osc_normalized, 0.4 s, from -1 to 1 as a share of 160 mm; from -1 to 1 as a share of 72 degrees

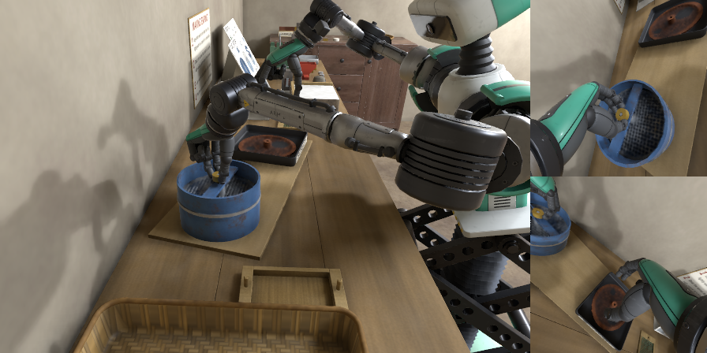R 520 -88 214, 0 0 -100, 99 16 -1, 70, tips 15 4 124, 23 89 125, 7 89 125, -10 40 66, -21 39 59. L 601 206 120, 1 1 -100, -67 74 0, 18, tips 15 -29 124, 24 -63 125, 6 -61 125, -10 -42 57, -22 -42 51. Base. Camera 391 866 486, 15 -87 -48, -98 -18 2

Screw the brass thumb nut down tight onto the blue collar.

[0.000, 0.000, 0.000, 0.000, 0.000, 0.000, -0.46, 0.000, 0.000, 0.000, 0.000, 0.000, 0.000, 0.000, 0.000, 0.000, 0.000, 0.000, 0.000, 0.000, 0.000, 0.000, 0.001, -0.005, -0.006, 0.001, 0.001, -0.632, 0.93, 0.000, 0.000, 0.000, 0.000, 0.000, 0.000, 0.000, 0.000, 0.000, 0.000, 0.000, 0.000, 0.000, 0.000, 0.000, 0.000, 0.000, 0.000]
